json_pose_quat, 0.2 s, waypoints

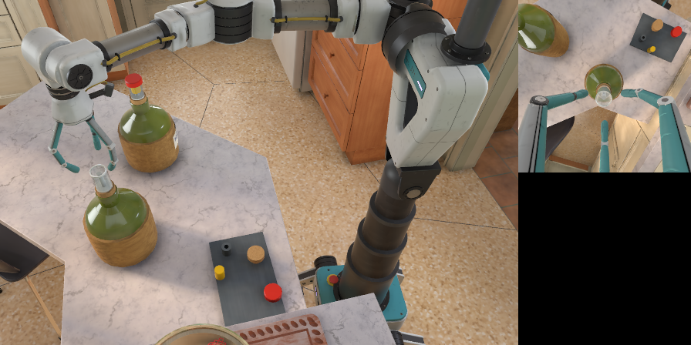R 741 -40 359, 0 0 -100, 0 100 0, 74, tips 0 -44 200, 38 22 200, -38 22 199. Base. Camera 416 687 1137, -5 -65 -76, -100 8 0
{"arm": {"position": [0.741, -0.040, 0.359], "rotation": [0.000, 0.000, -1.000, -0.002], "gripper": 0.074, "thumb": [0.000, -0.044, 0.200], "index": [0.038, 0.022, 0.200], "middle": [-0.038, 0.022, 0.199]}, "base": [0.000, 0.000, 0.000]}

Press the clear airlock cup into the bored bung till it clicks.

{"arm": {"position": [0.742, -0.040, 0.338], "thumb": [0.000, -0.043, 0.199]}}
